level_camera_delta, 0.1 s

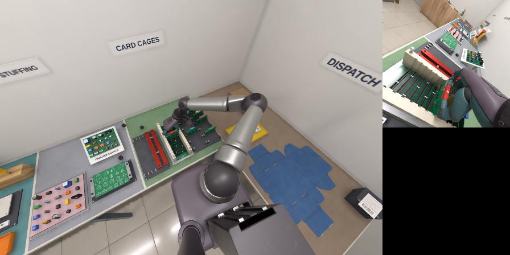R -129 730 436, -1 100 2, -87 0 -48, 22, tips 17 21 106, 17 72 108, 6 45 62, -10 43 56, -22 42 51. Base. Camera 824, 0 84 55, 100 0 0

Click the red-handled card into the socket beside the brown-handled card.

R500525500500500500485t500507497i501493497m500499501r500500500l500500500
